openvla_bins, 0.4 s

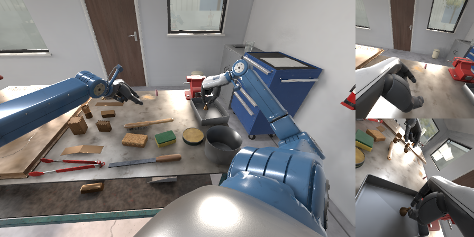R 182 -112 915, -8 64 76, -95 -28 13, 2, tips 21 47 177, 24 78 178, 9 64 89, -14 61 79, -31 59 72. L -217 -107 786, 59 41 69, 45 55 -71, 31, tips 21 -30 177, 22 -103 178, 9 -61 105, -14 -57 94, -30 -56 85. Camera 537, 0 -79 -61

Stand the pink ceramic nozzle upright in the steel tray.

94 88 116 123 135 133 47 128 118 128 127 141 128 128 126 137 128 125 137 128 126 135 128 128 128 128 128 128 58 128 128 128 128 128 128 128 128 128 128 128 128 128 128 128
